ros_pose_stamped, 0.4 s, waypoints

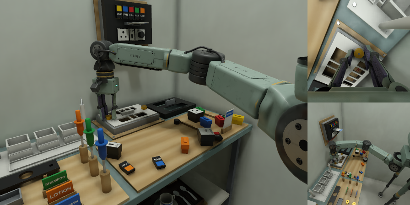R 850 112 60, -1 0 -100, 76 65 0, 31. Base. Camera 174 327 343, 80 -50 -32, -54 -84 -1
pose: {position: {x: 0.8500, y: 0.1123, z: 0.0596}, orientation: {x: -0.416, y: -0.909, z: -0.001, w: 0.003}}
gripper: {position: 0.0311}
base: {forward: 0.0000, left: 0.0000, turn_left: 0.000}

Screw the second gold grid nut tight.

pose: {position: {x: 0.8499, y: 0.1123, z: 0.0596}, orientation: {x: -0.374, y: -0.927, z: 0.000, w: 0.003}}
